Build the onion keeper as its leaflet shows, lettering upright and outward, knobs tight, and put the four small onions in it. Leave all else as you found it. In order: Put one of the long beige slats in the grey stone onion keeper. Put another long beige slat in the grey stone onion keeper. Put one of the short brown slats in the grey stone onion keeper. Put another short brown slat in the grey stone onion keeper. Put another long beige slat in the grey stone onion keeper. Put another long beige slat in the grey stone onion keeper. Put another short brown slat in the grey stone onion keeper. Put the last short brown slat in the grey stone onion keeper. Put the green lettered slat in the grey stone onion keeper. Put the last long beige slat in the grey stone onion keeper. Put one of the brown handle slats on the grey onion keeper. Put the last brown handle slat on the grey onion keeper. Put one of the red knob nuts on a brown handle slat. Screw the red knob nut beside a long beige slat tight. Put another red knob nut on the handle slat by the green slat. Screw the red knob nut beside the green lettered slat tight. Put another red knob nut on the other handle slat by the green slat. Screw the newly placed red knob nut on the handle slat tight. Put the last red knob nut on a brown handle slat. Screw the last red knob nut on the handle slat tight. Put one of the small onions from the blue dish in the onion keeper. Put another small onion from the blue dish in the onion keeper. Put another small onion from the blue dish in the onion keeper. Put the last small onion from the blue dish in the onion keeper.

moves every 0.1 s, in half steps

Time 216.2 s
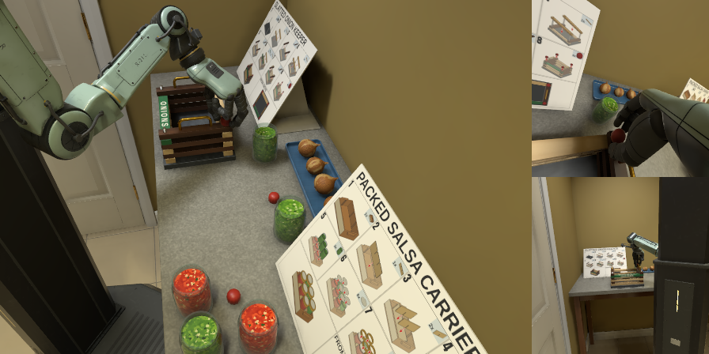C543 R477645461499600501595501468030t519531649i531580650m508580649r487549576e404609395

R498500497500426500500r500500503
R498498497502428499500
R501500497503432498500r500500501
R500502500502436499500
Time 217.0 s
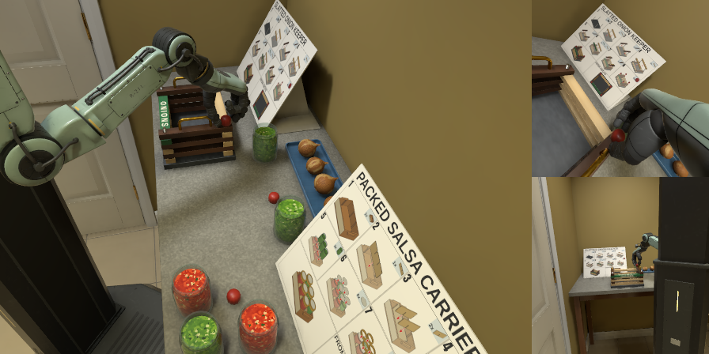C543 R477645461500600500581500559029t519532649i531580650m508580649r487549579e397611381

R501500497502442499500
R500500500500442500500
R500500500500458500500
R500500500501482502500
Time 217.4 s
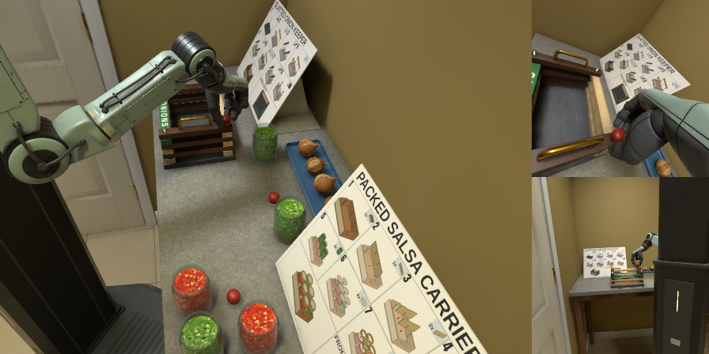C543 R477645461500600500546499589029t519532649i531580650m508580649r487549579e400610383

R500500500
R500500500500500500500t500501499
Rt500505499i500497500m500497500
Rt500505500i500496500m500496500
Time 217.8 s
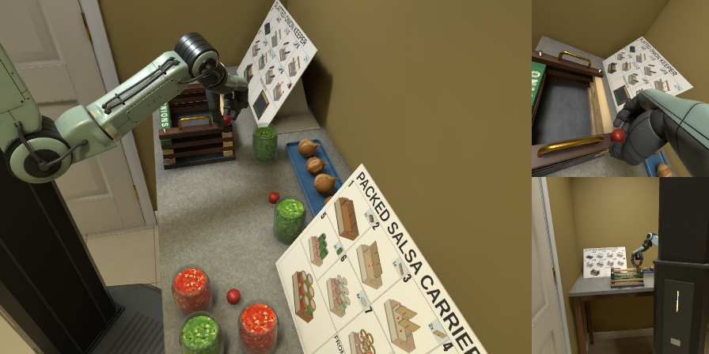C543 R477645461500600501544499590027t519533648i531579650m508579649r487549579e400610383

Rt500499500i500496500m500496500
Rt501500500i499500500m500501500
R500500500t501510498i499497499m500497499r500500499
Rt502522493i498491497m499492496r500500496
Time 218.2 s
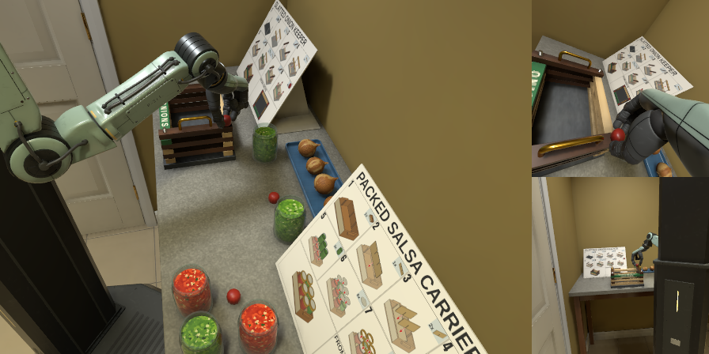C543 R477645461500600501544499590023t520534649i530576650m508576649r487549579e400610383

Rt503531488i498486495m499487494
Rt503529489r500500496
R501498502500504500500t503529490i498486496m500487495r500500497
R501498502500512500500t503528490r500500497
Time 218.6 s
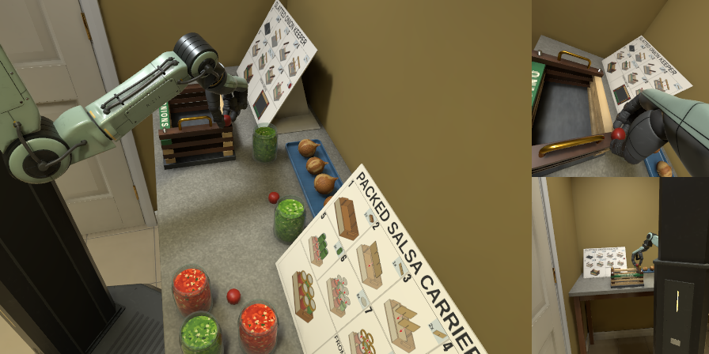C543 R477645461500600501547500589019t519537648i530574649m508575649r487549573e400610383

R501498502500528500500r500501497
R501500502500546500500r500501497
R501500502500556500500
R501498502500558500500m499488495r500501497
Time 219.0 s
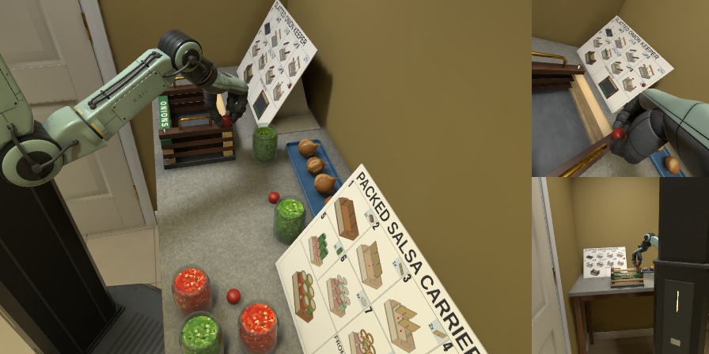C543 R477645461499600501575500567019t519537648i530574650m508575649r487550570e397611381

R501500502500558500500
R501500502500558500500
R500500500498560501500t504529489r500501499
R502500499498562501500
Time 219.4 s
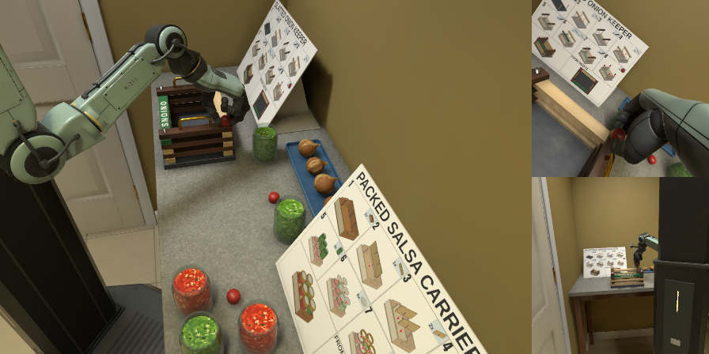C543 R477645461499600501596500526018t519537648i530574650m507575649r487551568e397611382

R503500501498564501500
R502500499498568501500
R502500499498576501500
R502500499498572501500t502521494i499491497m500492497
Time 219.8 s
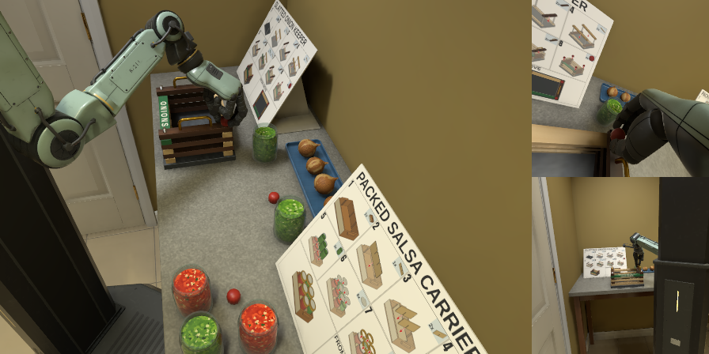C543 R477645461500600502596500472018t520537648i530574650m507574649r487551567e402610391

R500498500498546501500t500506498i500497499m500498499
R502498499499518503500t500499500i500501500m500501500
R502500499499504503500
Rt501500500i500501500m500501500
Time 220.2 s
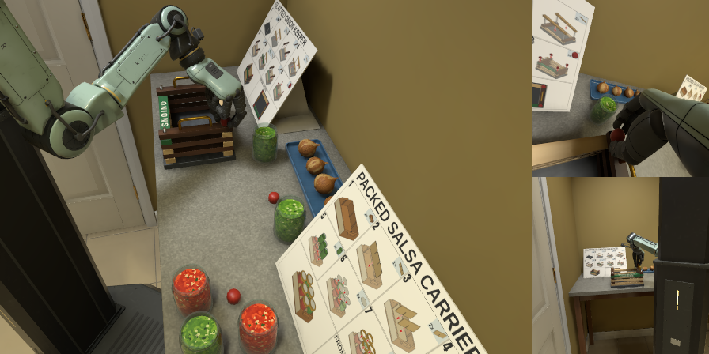C543 R477645461500600501591501459023t519534649i530576650m507576649r487551567e405609397

Ri500501500
Rt500498500i500504500m500503500
Rt500496500i500506500m500505500r500498504
Rt500495500r500499506
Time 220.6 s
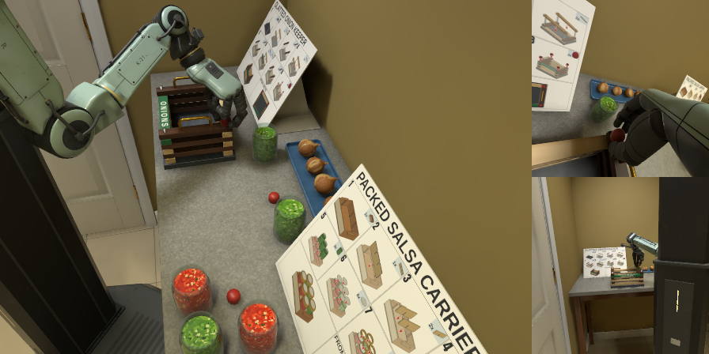C543 R477645461500600501591501459028t519532649i531580650m507579649r487551568e405609397

Rt500498500r500499506
R499500498500490500500t500501500m501502501r500498509
R500500500500460500500t501509499i500497500m500498500r500498505
R500500500500432500500t500502500i500499500m500499500r500499504
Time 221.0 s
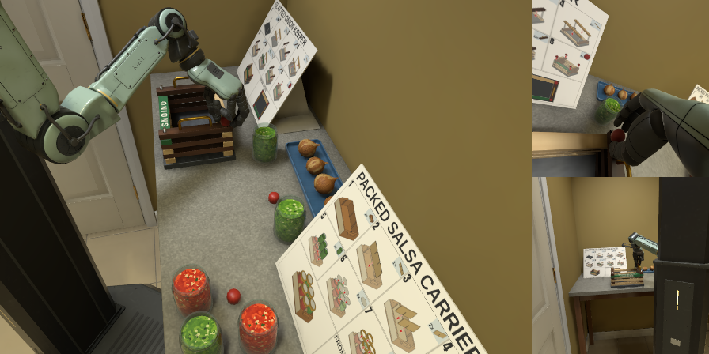C543 R477645461499600501596501472030t520533648i531581650m508581650r487548578e404609394

R499500498502426499500t500505499i500498499m500497499r500500501
R498498497501430497500t499498500i500499500m500500501
R499500498501432497500i500500501
R500500500502436499500i500500501
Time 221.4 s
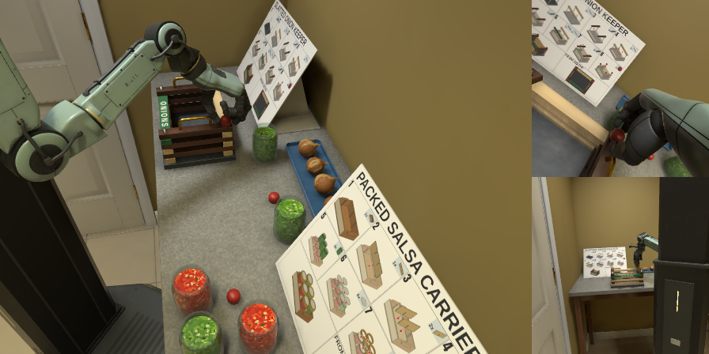C543 R477645461500600500595500532028t520534648i531580650m508580650r487548579e398611383

R499502498502440499500t499498501
R499500498502442499500t499498501
R499500498502442499500
R500500500503442501500t500501500
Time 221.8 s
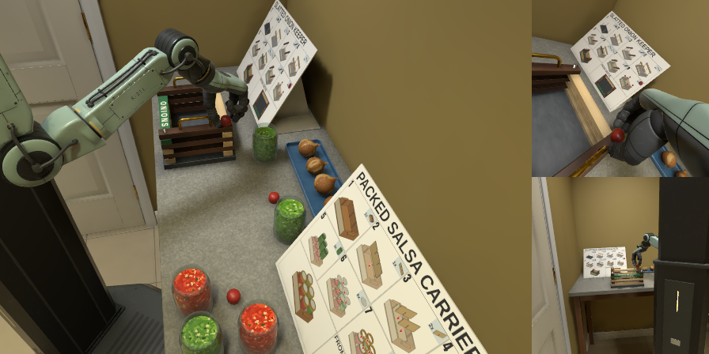C543 R477645461500600500575500566030t519531649i531580650m508580650r487548579e397611380

R500500500501442502500
R503500501500444500500
R503500501502464499500
hold
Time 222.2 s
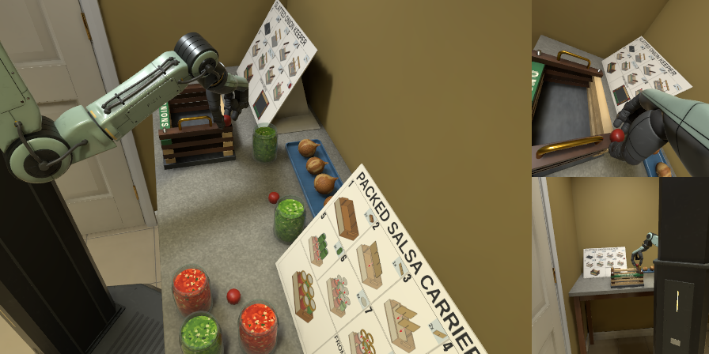C543 R477645461500600501544499590029t519532649i531580650m508580650r487548579e400610383

hold
Rt500503500i500498500m500498500
Rt500506500i500494500m500494500
Rt500506500
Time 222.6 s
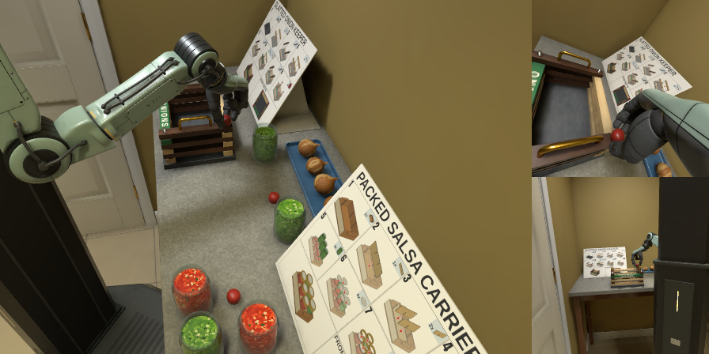C543 R477645461500600501545499589023t519534649i531576650m508576650r487548579e400610383

R500500500t500504499i500499499m500499499
Rt501512496i499497498m500497497r500501498
R500500500500506500500t502519494i499493497m500494496r500500496
R501500502500516500500t503526491i498489496m500490496
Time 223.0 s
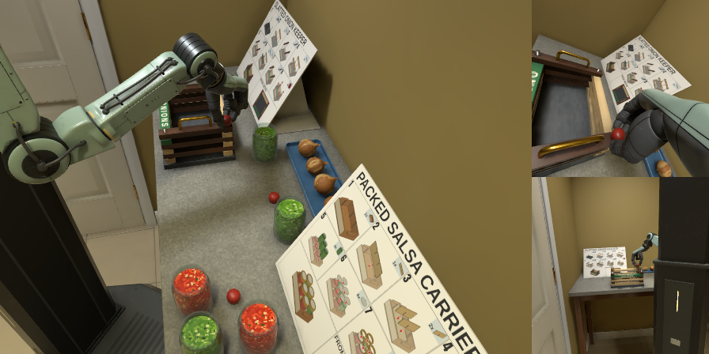C543 R477645461500600501548499588019t519537648i531575649m508575648r487548576e400610382

R499500503500534500500t503529489i498486495m500488495r500500497
R501498502500550500500t504530489i498486496r500500497
R501498502500556500500r500500497
R501498502500558500500r500501497
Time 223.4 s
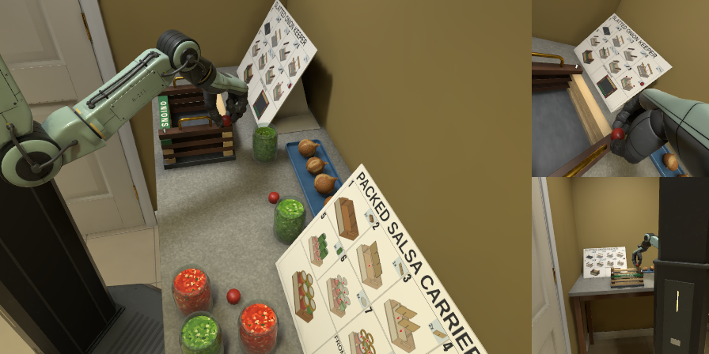C543 R477645461500600501577500564018t519537648i531574649m508575648r487548573e396611380

R501500502500558500500r500501497
R501500502500558500500
R501498502498562501500r500501497
R501498502498564501500
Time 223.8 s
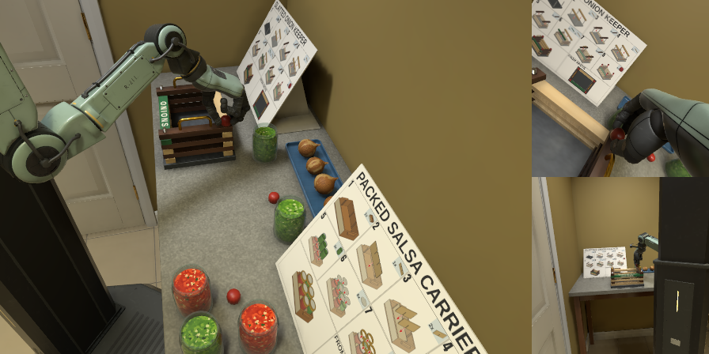C543 R477645461499600501597500523018t519537648i531574649m508575648r487550569e398611382

R501500502498566501500
R501500502498572501500t505528490i498487496m499489496r500502499
R503500501498578501500
R503498501498566501500t503516496i499493498m499494498r500501500
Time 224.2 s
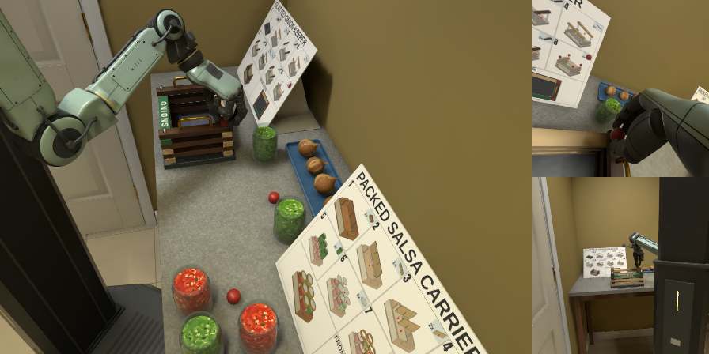C543 R477645461500600501597501475018t519537648i531574649m508574649r487552568e403609392

R501498502498538501500t500502500i500499500m501500500r500499501
R502498499498514501500t500499500i500501500m501501500r500498501
hold
R500500500i499501500m500501500
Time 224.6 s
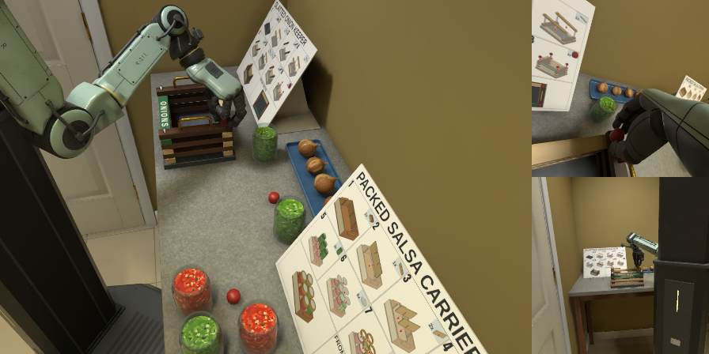C543 R477645461500600501591501459023t518534649i531575650m509576649r487550569e405609397

Rt501501500i499502500
Rt501497500i500505500m500505500
Rt501495499i500507500m499508500r500499505
Ri500504500m499506500r500499507
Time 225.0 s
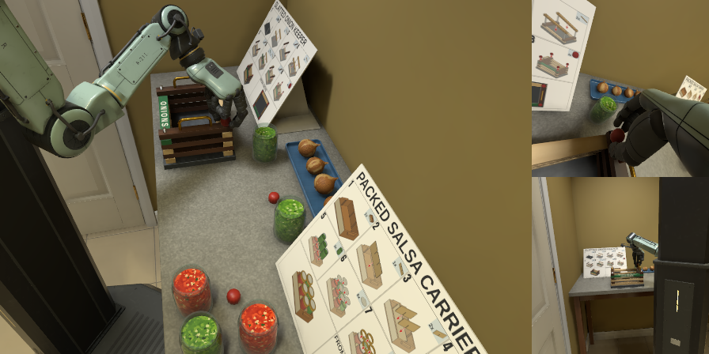C543 R477645461499600500591501459032t519531648i531582650m508583649r487549572e405609397

R500500500500498500500t501500500i500499500m500499501r500499507
R500500500500474500500r500499505
R500500500502440499500t500502500r500500504
R499500498502426499500
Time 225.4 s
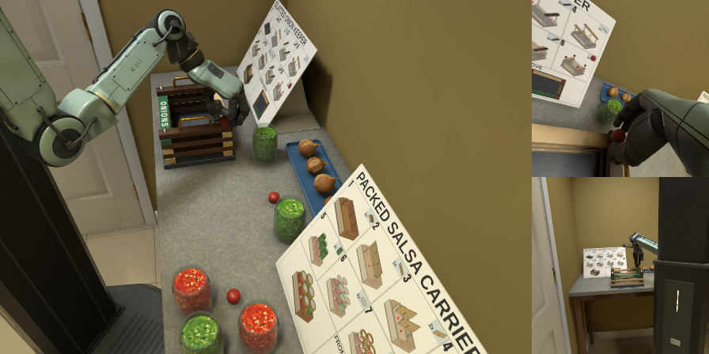C543 R477645461499600500599501488029t519532648i531580650m509580650r487548579e403610392

R498500497502428499500t500501500
R499500496502432499500
R499500498502434499500
R500500500502438499500
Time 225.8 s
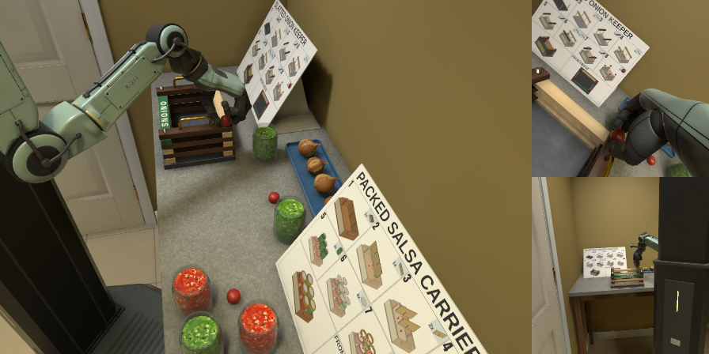C543 R477645461499600500592501539027t520534648i531579650m509580650r487549579e398611382

R499500498502440499500
R498500497502442499500
R501502497502442499500
R502502499502442499500
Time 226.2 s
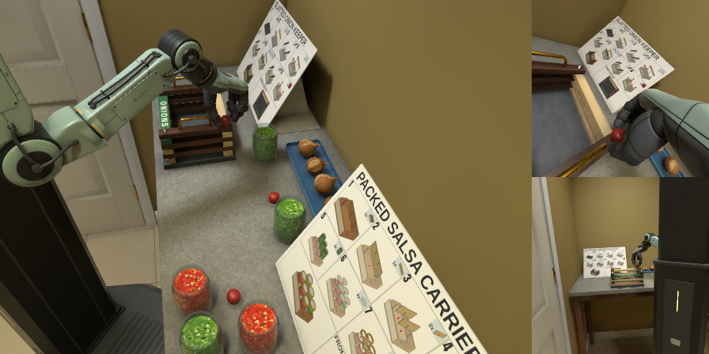C543 R477645461500600500566500575028t520532648i531579650m509580650r487549579e397611381

R501500502500442500500
R500498500500456500500
R502498499501480502500
hold
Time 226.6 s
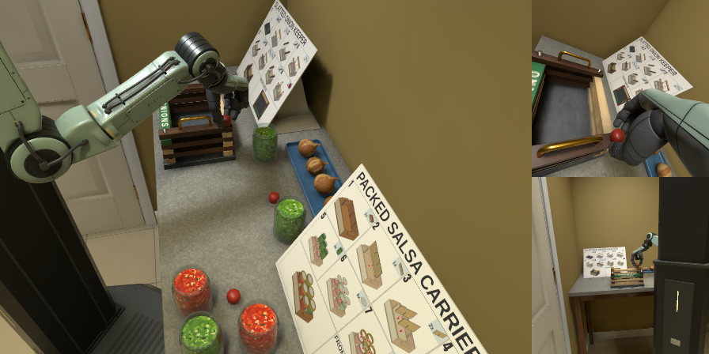C543 R477645461500600501544499590029t520532648i531579650m509580650r487549579e400610383

R499500498500500500500
Rt500503500i500497500m500496500
Rt500504500i500496500m500495500
Rt500504500i500496500m500494500
